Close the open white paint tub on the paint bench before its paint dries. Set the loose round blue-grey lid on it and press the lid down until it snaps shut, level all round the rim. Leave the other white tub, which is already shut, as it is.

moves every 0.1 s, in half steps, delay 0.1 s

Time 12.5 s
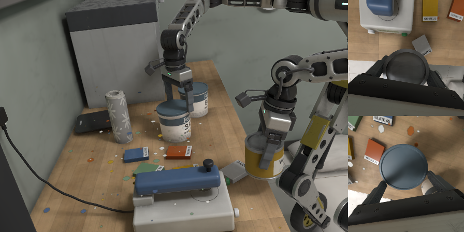C527 R491612493500600500446500584109e527534551 L538614414474597503513500599090e612542375

R500508500
hold
hold
hold
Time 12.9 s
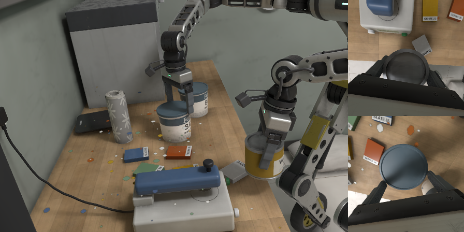C527 R491613493500600500446500584109e527534551 L538614414474597503513500599090e612542375

R501500502500500500510
hold
hold
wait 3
R504496502
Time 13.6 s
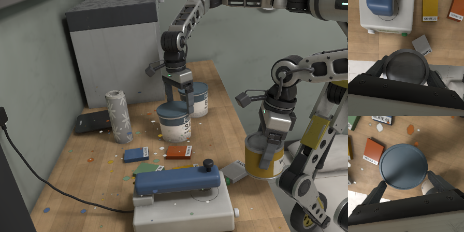C527 R491614493500600500446500584110e527535551 L538614414474597503513500599090e612542375

R507492505
R502480503
R495470497500500500467
R482474486
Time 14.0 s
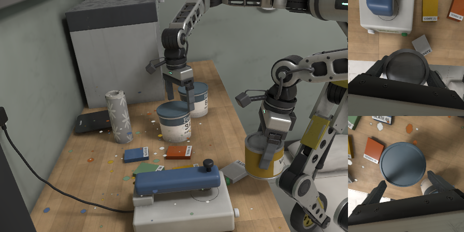C527 R491610493500600500446500584108e528533552 L538614414474597503513500599090e612542375

R471488479500500500460
R472502481500500500466
R480510488
R491514495
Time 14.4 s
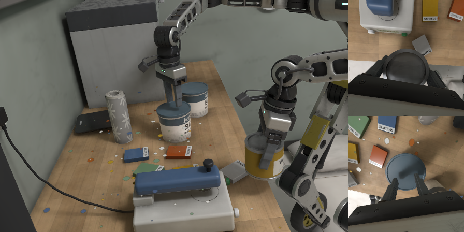C527 R486609490500600500447500584043e526534546 L538614414474597503513500599090e612542375

R497516500
R500510500
hold
hold
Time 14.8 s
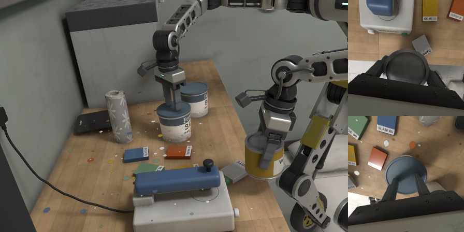C527 R486611490500600500447500585043e526535546 L538614414474597503513500599090e612542375

hold
R501502502
R501508502
R500512500
R500516500
R500522500
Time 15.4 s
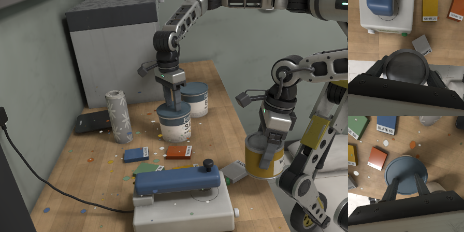C527 R486612490500600500447500585043e525535545 L538614414474597503513500599090e612542375

R501528502
R501534502
R501538502
R502540503
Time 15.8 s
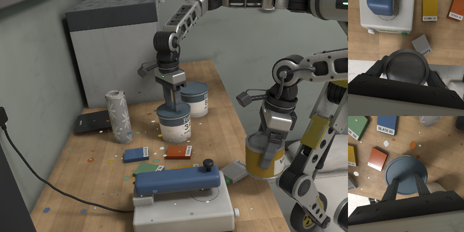C527 R486612489499600500447500585043e525536545 L539614414474596503513500599090e612542375

R502544503
R502546503
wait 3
R504532505 L490498516
R504516505 L480498536
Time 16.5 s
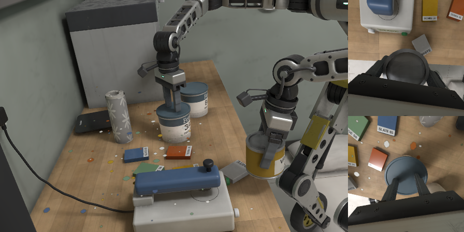C527 R485612489499600499447500585043e525536545 L539614414474596503513500599090e611543376

R502494506 L473496559
R502468506 L470496572
R499444511 L467496582e447496552
R498436520500500500540 L466498580
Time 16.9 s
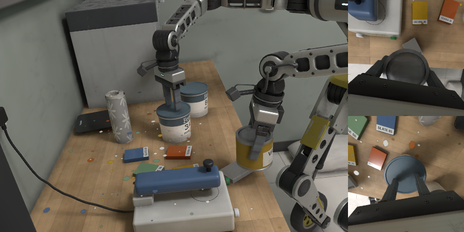C527 R486610490500600500447500585043e526535546 L533614425474597503513500599090e604544382

R496442534500500500540 L466498580
R493450543500500500540 L468500579
R494456551500500500526 L466504580
R494460553e518486539 L466508580e461512574
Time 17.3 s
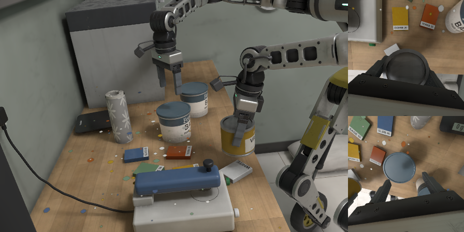C527 R485597497500600500447500585083e528531553 L526614443474597503513500599090e594545395

R492464557e518488539 L468520576e467516572
R493468556 L472532565e473524572
R494476548 L479542542e485530552
R496482534 L490544520e493528531
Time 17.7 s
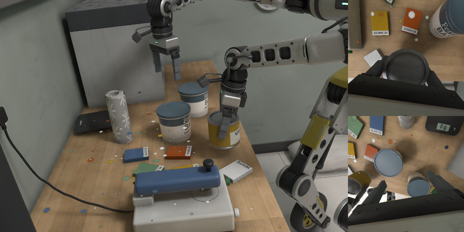C527 R483589510500600500447500585110e533529563 L519620460474597503513500599090e586551414

R498490517 L498536504e498522514
R499498506 L500522500e501514504
L500512497e498508504
L502506499e500502500
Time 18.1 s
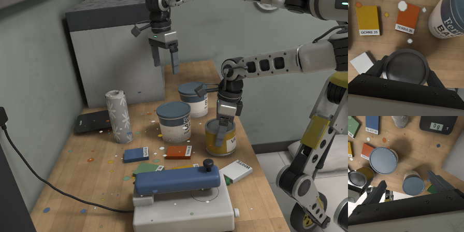C527 R483587513500600500447500585110e534529564 L518627461474597503513500599090e586554416

hold
hold
R500498500
L500498500
hold
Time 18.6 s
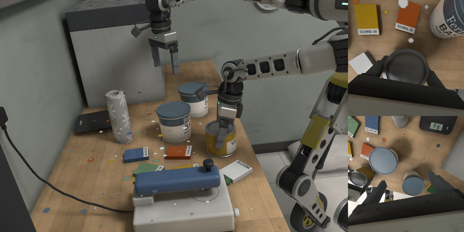C527 R483587513500600500447500585110e534529564 L518628461474597503513500599090e586555416

hold
hold
L502500499
hold
hold
L500496500
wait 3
L501500502500500500520
hold
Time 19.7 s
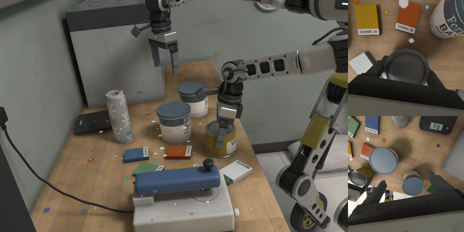C527 R483587513500600500447500585110e534529564 L518628461474597503513500599090e586555416

hold
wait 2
L500502500
L502496499
L507478499
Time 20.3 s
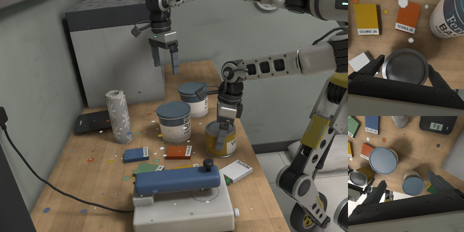C527 R483587513500600500447500585110e534529564 L518628461474597503513500599110e586555416

L515454496
L522430493
L530414489
Re501500502 L535410486e514440456
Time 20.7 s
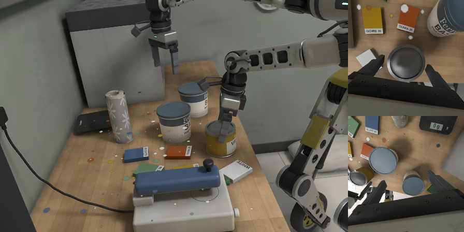C527 R483587513500600500447500585110e534529564 L522617460474596503513500599110e587546409

L538412483e516438459
L542414479
L541424478
L535442480
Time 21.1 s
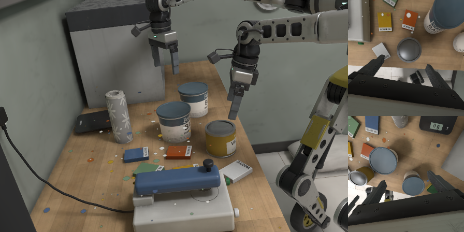C527 R483587513500600500447500585110e534529564 L530598456474596503513500599110e592534399

L525462486
L512484493
hold
hold
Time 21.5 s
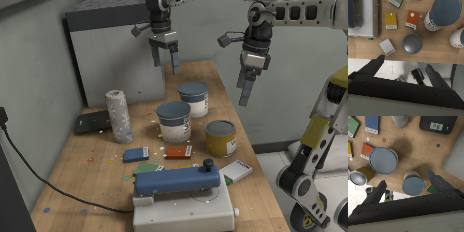C527 R483587513500600500447500585110e534529564 L535591454474596503513500599110e594532396

hold
hold
hold
hold
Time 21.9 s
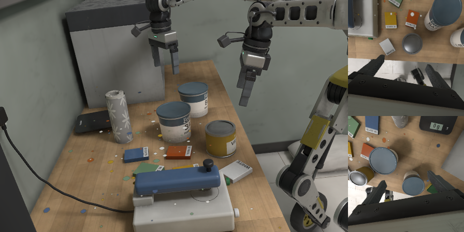C527 R483587513500600500447500585110e534529564 L535591454474597503513500599110e594532396

hold
hold
hold
hold
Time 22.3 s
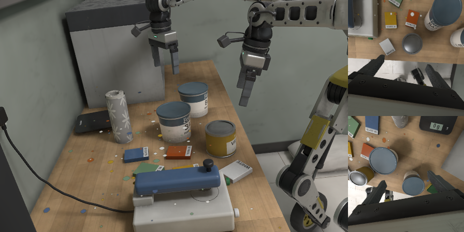C527 R483587513500600500447500585110e534529564 L535591454474597503513500599110e594532396

done
